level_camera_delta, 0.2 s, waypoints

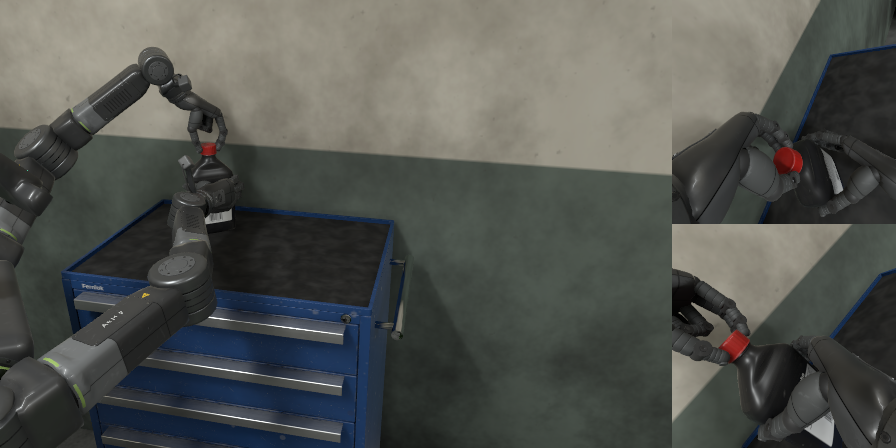R -308 450 1285, -46 14 88, 88 -1 47, 96, tips 15 -11 123, 21 112 120, 4 111 122, -13 110 120, -28 105 102. L -306 357 1291, 0 100 -1, -77 -1 -64, 30, tips 16 -23 124, 25 -68 125, 6 -70 125, -10 -41 57, -22 -41 52. Camera 1540, 1 40 92, 100 -2 0

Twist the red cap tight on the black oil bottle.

R500501500500500500496t497531502i500481505m501486502r500489503l500501499 L500501500500551500485t503463486i497517495m500518493r500500500l500499499
